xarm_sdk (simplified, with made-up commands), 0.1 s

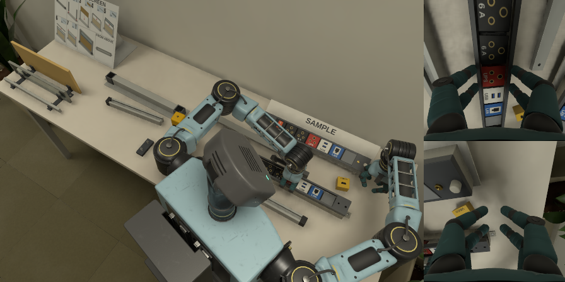R 599 -199 811, 0 0 -100, 14 -99 0, 20, tips 19 -18 131, 19 18 131, -19 18 131, -19 -18 131. L 423 14 775, 16 4 -99, 95 27 16, 51, tips 19 33 130, 19 -34 131, -19 -34 131, -19 33 131. Base. Camera -145 -217 1902, 35 42 -84, 74 -67 -3
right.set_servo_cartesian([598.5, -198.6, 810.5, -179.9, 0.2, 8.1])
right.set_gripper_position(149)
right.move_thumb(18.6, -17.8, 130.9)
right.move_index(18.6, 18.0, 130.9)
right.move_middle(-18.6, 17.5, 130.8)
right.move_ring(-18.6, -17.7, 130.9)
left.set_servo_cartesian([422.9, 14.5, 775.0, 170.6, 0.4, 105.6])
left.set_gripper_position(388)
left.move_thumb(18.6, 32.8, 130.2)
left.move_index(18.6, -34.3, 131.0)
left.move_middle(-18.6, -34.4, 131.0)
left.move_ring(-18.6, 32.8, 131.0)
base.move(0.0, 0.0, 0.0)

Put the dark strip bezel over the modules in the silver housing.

right.set_servo_cartesian([598.6, -198.6, 810.4, -180.0, 0.3, 8.1])
right.set_gripper_position(152)
right.move_thumb(18.6, -18.0, 131.0)
right.move_index(18.6, 18.3, 131.0)
right.move_middle(-18.6, 17.9, 130.9)
right.move_ring(-18.6, -18.1, 131.0)
left.set_servo_cartesian([426.9, 14.7, 772.4, 177.6, 0.5, 105.7])
left.set_gripper_position(274)
left.move_thumb(18.5, 3.2, 120.7)
left.move_index(18.6, 10.9, 111.0)
left.move_middle(-18.6, 10.8, 111.0)
left.move_ring(-18.6, -11.0, 112.2)
